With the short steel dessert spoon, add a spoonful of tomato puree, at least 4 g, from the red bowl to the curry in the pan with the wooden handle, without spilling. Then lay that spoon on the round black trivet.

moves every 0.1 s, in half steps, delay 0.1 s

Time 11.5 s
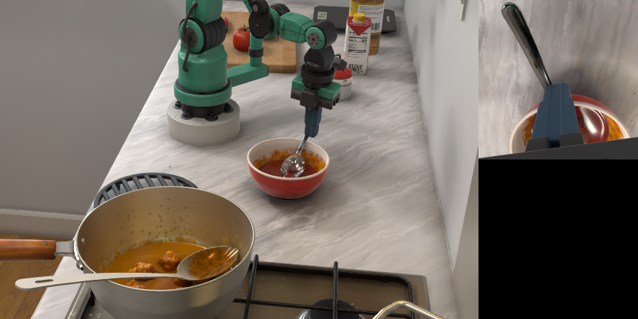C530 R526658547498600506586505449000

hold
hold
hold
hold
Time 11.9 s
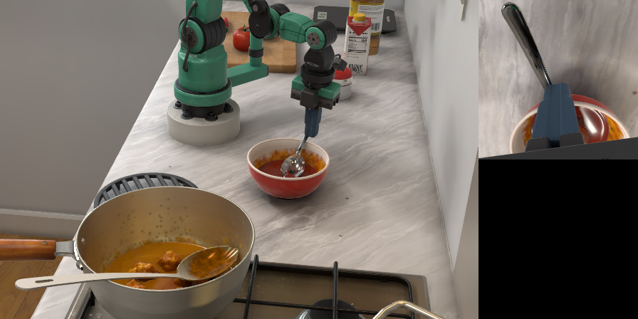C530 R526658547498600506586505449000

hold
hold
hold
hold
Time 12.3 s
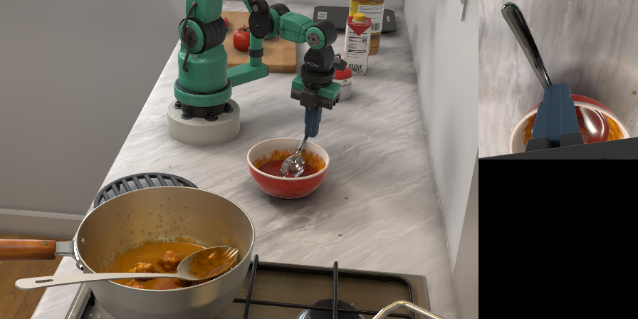C530 R526658547498600506586505449000

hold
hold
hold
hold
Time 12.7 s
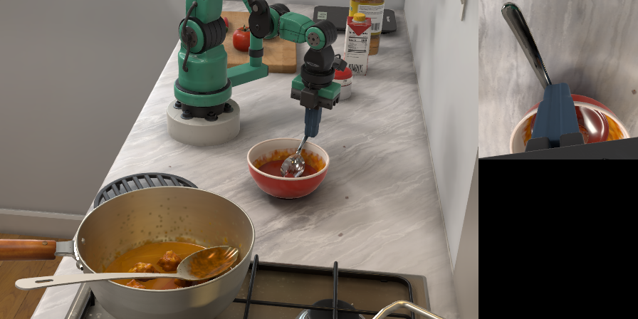C530 R526658547498600506586505449000

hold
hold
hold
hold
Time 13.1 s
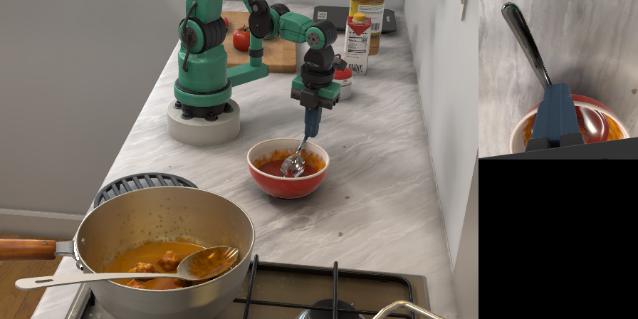C530 R526658547498600506586505449000

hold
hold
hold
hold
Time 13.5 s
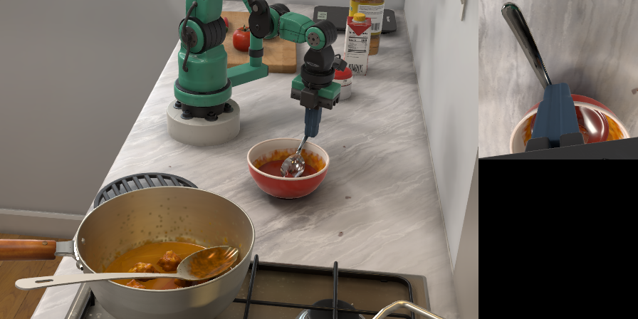C530 R526658547498600506586505449000

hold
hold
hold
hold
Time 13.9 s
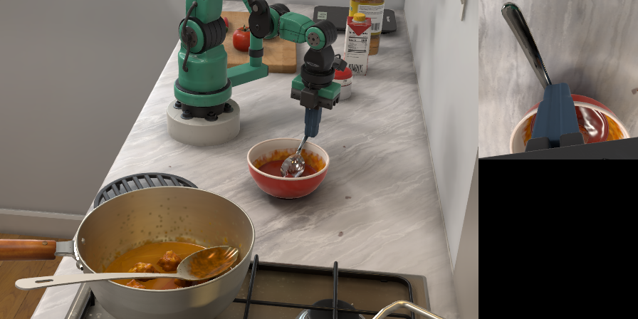C530 R526658547498600506586505449000

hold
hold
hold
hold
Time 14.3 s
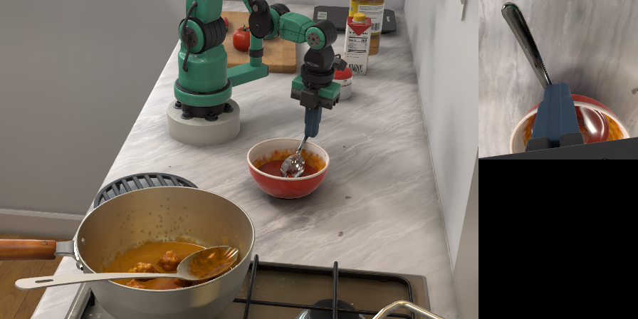C530 R526658547498600506586505449000

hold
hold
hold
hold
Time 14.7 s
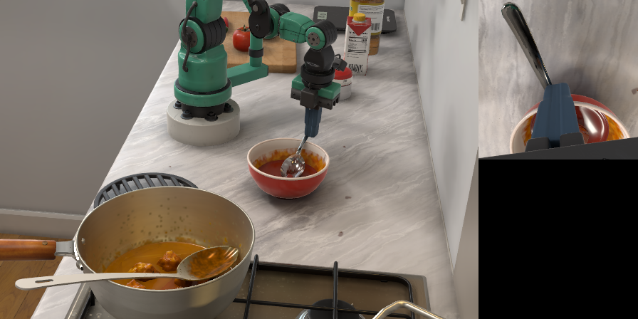C530 R526658547498600506586505449000

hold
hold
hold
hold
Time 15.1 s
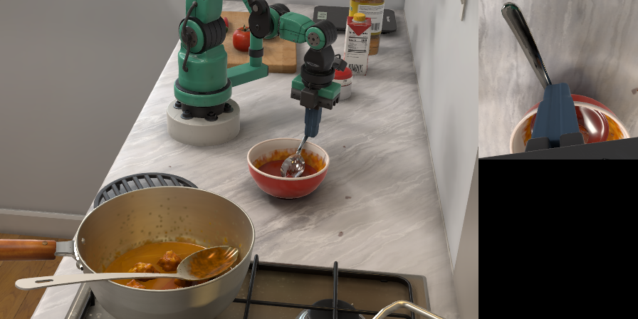C530 R526658547498600506586505449000

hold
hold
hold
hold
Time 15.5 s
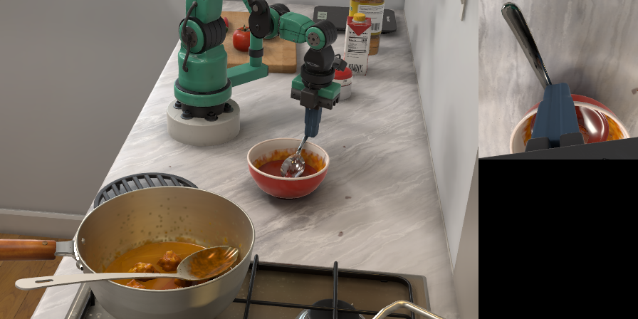C530 R526658547498600506586505449000

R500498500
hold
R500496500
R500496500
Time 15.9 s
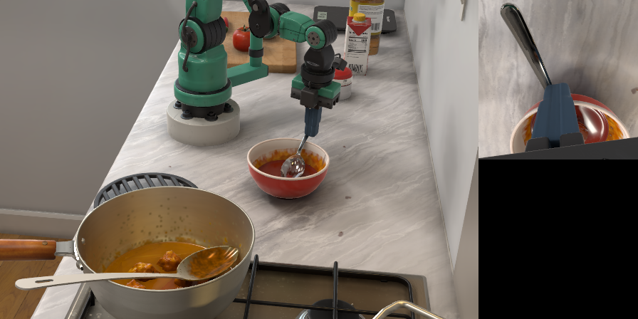C530 R526658547498600506586505449000

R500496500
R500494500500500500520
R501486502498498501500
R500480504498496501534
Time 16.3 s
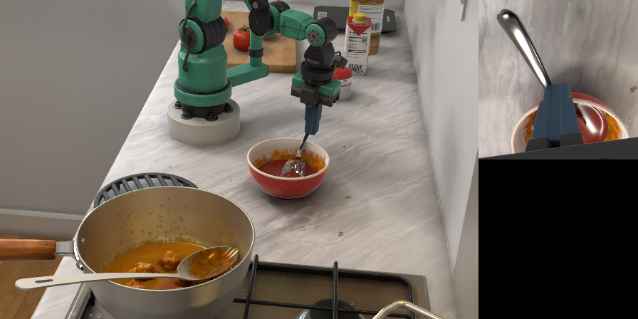C530 R526656547498600506586505450000

R499476512496492500500
R499476518492484497500
R501482526488478497500
R499490527488478499500
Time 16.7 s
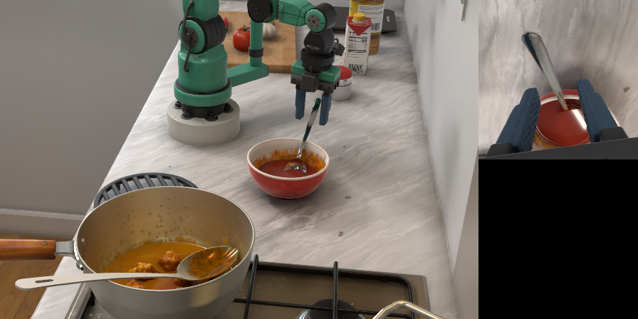C530 R526651550498600500591501459034

R499498518493486499500
R499500507
hold
hold
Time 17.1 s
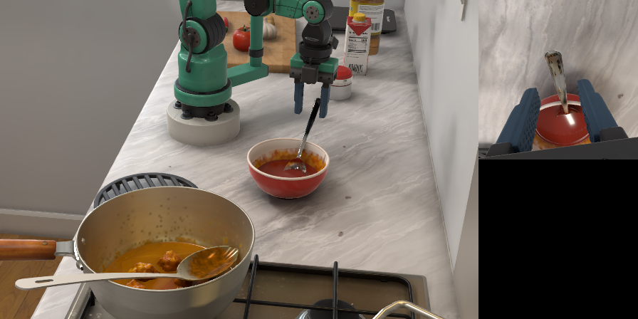C530 R526651553499600497593500464034

R502506499502500499488
R502514499505500497500
R502522499510502498500
R502522499510502498500
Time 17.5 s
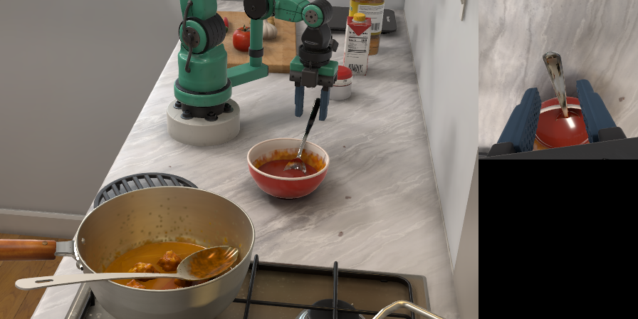C530 R526654553500600500593500464022

R502518499507502497500
R500510500504502498500
R500506500
R500502500
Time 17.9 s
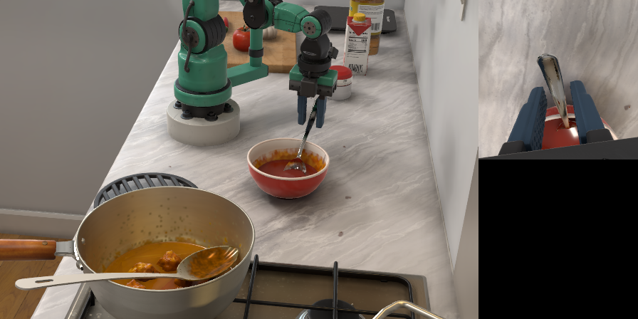C530 R526656553501600504593500463022

hold
R500500500500500500478
hold
hold
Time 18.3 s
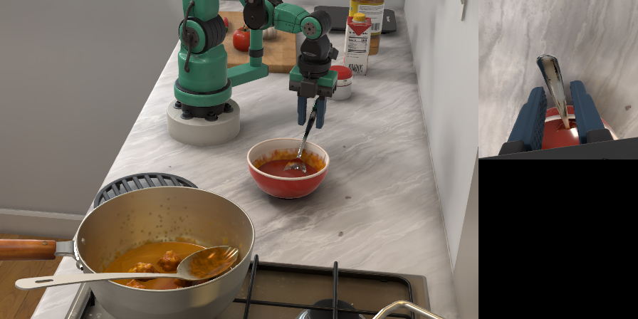C530 R526656553501600504593500463022

hold
hold
hold
hold
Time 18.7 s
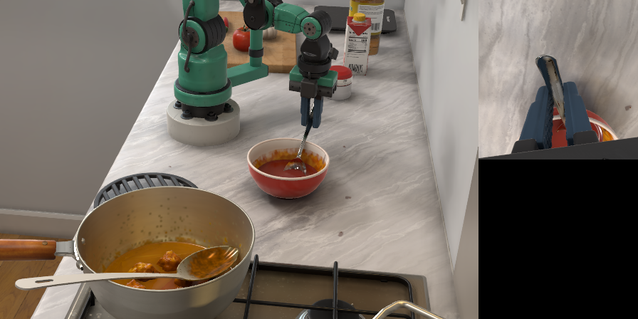C530 R526656553501600504593500463010

hold
R500498500
R497496499500502500500
R496494495498506501500
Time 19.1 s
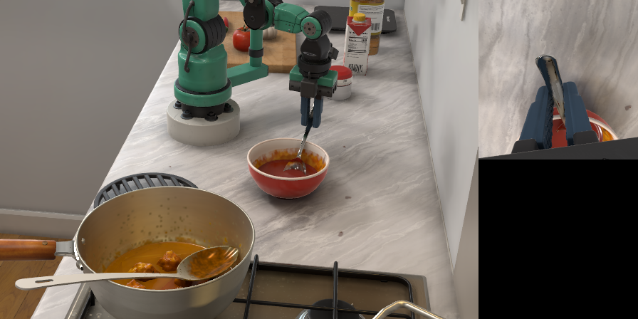C530 R526656553501600504593500462010

R489502485489508505500
R486510480482506508500
R497498497498504501500
R508484516516502492500
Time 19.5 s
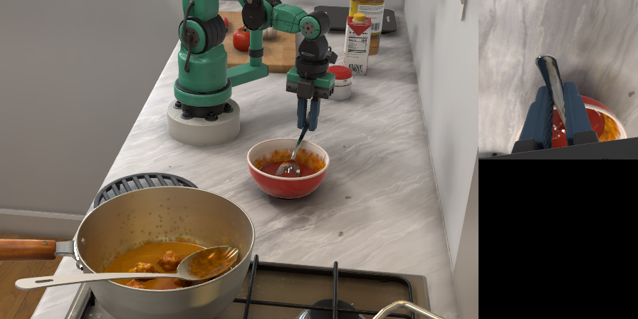C530 R524656550499600498591500458010

R501492502505500497500
R490512478485500507500
R493520485482500508500
R503516505484500508500
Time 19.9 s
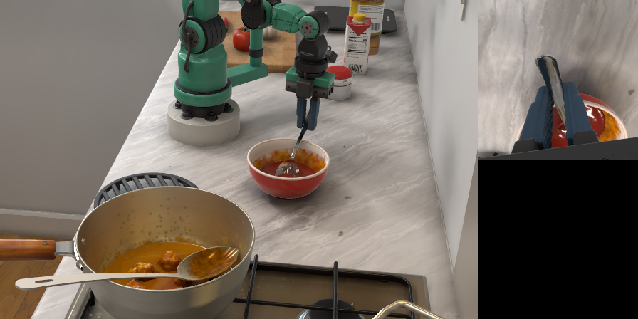C530 R524657549498600497591500458010

R502516508456500520500
R497516499424500535500
R496502486424498535500
R493486479443500524500
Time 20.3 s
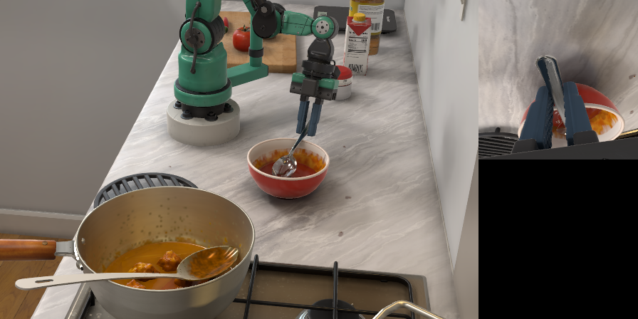C530 R524660549479587456591500458010

R492474484
R498468496496500502500
R502470504508500498500
R503476507507500497500
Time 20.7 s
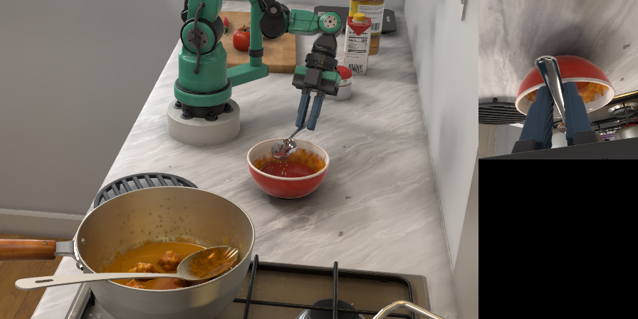C530 R523654548476582448591500458010

R504482509
R505484511
R505484511
R505486511
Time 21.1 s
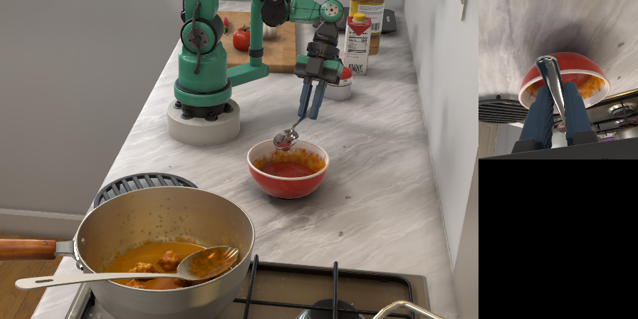C530 R524651549477583449591500458010

R505486511
R504486509
R503486507
R503486507
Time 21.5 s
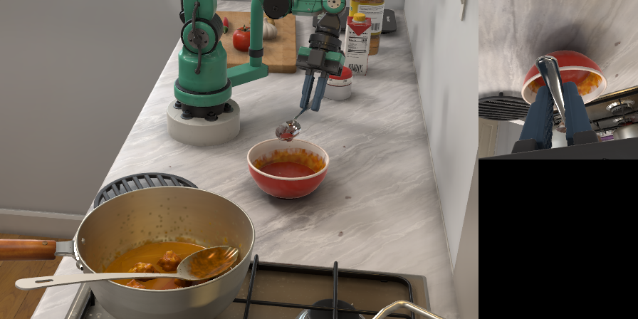C530 R525648552477583449591500458010

R503486505
R502486504
R502486504
R502488504
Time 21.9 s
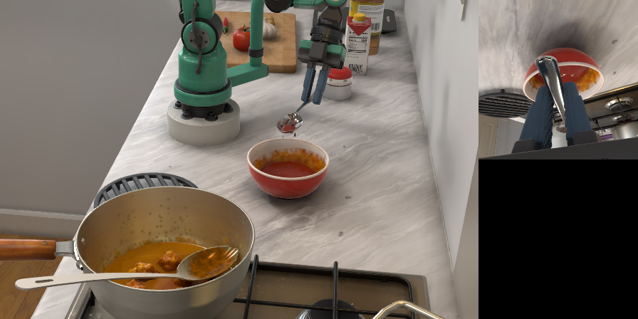C530 R525645553477583449591500458010

hold
hold
hold
hold
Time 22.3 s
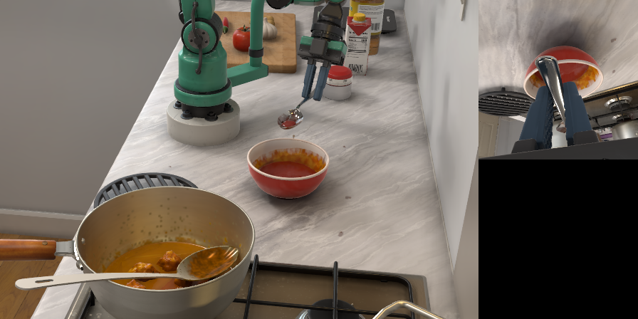C530 R526644553477583449591500458010

hold
hold
hold
hold
